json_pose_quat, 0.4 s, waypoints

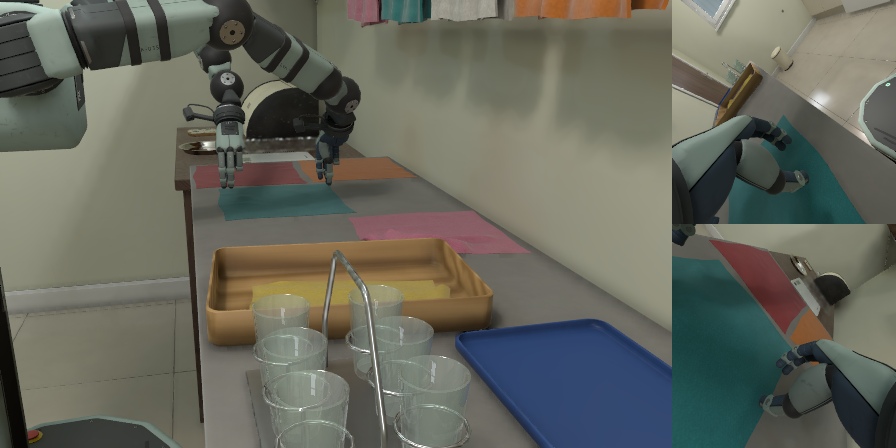R 588 44 45, 0 -1 -100, 8 100 -1, 40, tips 13 13 105, 20 65 105, 5 66 105, -8 34 56. L 384 63 49, -1 0 -100, 8 100 -1, 40, tips 13 -13 104, 20 -65 105, 5 -66 105, -8 -34 56. Base. Camera 239 -1210 342, 27 92 -29, 96 -28 0
{"right": {"position": [0.588, 0.044, 0.045], "rotation": [0.001, -0.040, -0.999, 0.004], "gripper": 0.040, "thumb": [0.013, 0.013, 0.105], "index": [0.020, 0.065, 0.105], "middle": [0.005, 0.066, 0.105], "ring": [-0.008, 0.034, 0.056]}, "left": {"position": [0.384, 0.063, 0.049], "rotation": [0.003, -0.041, -0.999, 0.002], "gripper": 0.040, "thumb": [0.013, -0.013, 0.104], "index": [0.020, -0.065, 0.105], "middle": [0.005, -0.066, 0.105], "ring": [-0.008, -0.034, 0.056]}, "base": [0.000, 0.000, 0.000]}

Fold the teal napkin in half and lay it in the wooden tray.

{"right": {"position": [0.588, 0.045, 0.012], "thumb": [0.013, 0.014, 0.105], "index": [0.020, 0.066, 0.106], "middle": [0.005, 0.065, 0.105], "ring": [-0.008, 0.034, 0.055]}, "left": {"position": [0.388, 0.059, 0.014], "rotation": [-0.002, -0.041, -0.999, 0.005], "thumb": [0.012, -0.013, 0.104]}}
